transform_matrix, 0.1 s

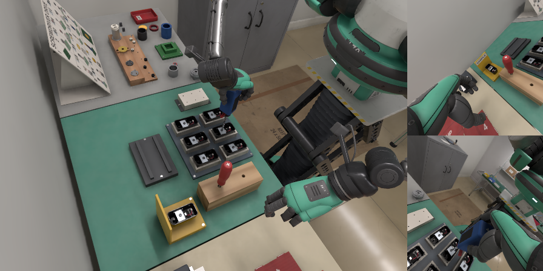R 377 -125 995, -10 -7 -99, -94 -31 11, 36, tips 12 21 124, 21 71 125, 4 73 125, -14 66 122, -27 67 109. L 443 238 1011, -1 -3 -100, -97 26 0, 54, tips 15 -12 124, 23 -81 125, 6 -81 126, -10 -40 66, -21 -40 59. Base. Camera 775 337 1584, -35 -49 -80, -89 45 11
right matrix: 0.313 -0.945 -0.098 0.377 -0.949 -0.307 -0.068 -0.125 0.034 0.114 -0.993 0.995; gripper: 0.036; thumb: 0.012 0.021 0.124; index: 0.021 0.071 0.125; middle: 0.004 0.073 0.125; ring: -0.014 0.066 0.122; little: -0.027 0.067 0.109
left matrix: -0.262 -0.965 -0.010 0.443 -0.965 0.262 -0.026 0.238 0.028 0.003 -1.000 1.011; gripper: 0.054; thumb: 0.015 -0.012 0.124; index: 0.023 -0.081 0.125; middle: 0.006 -0.081 0.126; ring: -0.010 -0.040 0.066; little: -0.021 -0.040 0.059
base: 0.000 0.000 0.000

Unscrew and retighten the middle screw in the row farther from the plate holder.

right matrix: 0.342 -0.935 -0.093 0.377 -0.939 -0.336 -0.070 -0.125 0.034 0.111 -0.993 0.995; gripper: 0.021; thumb: 0.017 0.063 0.107; index: 0.020 0.047 0.118; middle: 0.004 0.059 0.121; ring: -0.013 0.062 0.121
left matrix: -0.262 -0.965 -0.010 0.444 -0.965 0.262 -0.026 0.238 0.028 0.003 -1.000 1.011; little: -0.021 -0.040 0.060
